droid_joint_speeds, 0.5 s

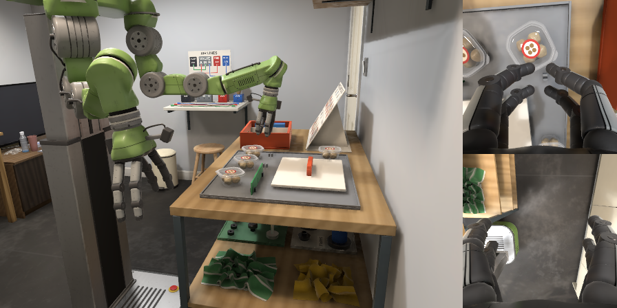R joints 45 -21 96 36 55 -130 92, 417 -487 139, 18 0 -98, 3 -100 0, 126, tips 18 -74 147, 18 74 147, -18 74 147, -18 -74 147. L joints 7 10 67 30 67 -158 -34, 539 258 114, -17 1 -98, 10 100 0, 14, tips 18 15 146, 18 -15 146, -18 -15 146, -18 15 146. Torso joints 743. Base. Camera 747 -1057 412, -24 93 -28, 97 25 -3

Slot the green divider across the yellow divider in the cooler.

[0.00, 0.00, 0.00, 0.00, 0.00, 0.00, 0.00, 0.00, 0.000, 0.000, 0.000, 0.000, 0.000, 0.000, 0.000, 0.000, 0.000, 0.000, 0.000, 0.000, -0.52, 0.10, -0.28, 0.25, -0.06, -0.13, -0.76, 0.89, 0.000, 0.000, 0.000, 0.000, 0.000, 0.000, 0.000, 0.000, 0.000, 0.000, 0.000, 0.000, 0.000, 0.000, 0.000, 0.000]
